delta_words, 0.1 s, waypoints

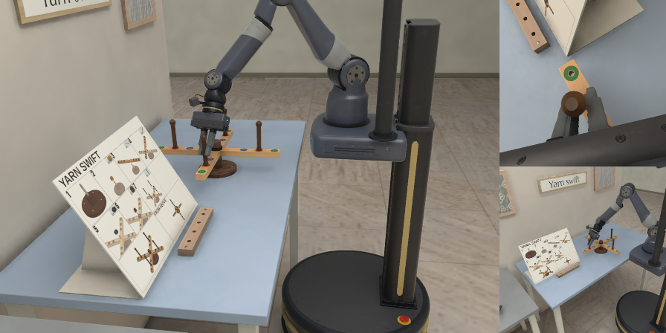R -159 542 1397, -21 86 -47, -91 0 42, 13. Base. Camera 670, -1 39 92, 100 4 0

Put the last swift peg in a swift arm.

R down 2 tipaway 0 close 5 B500500500
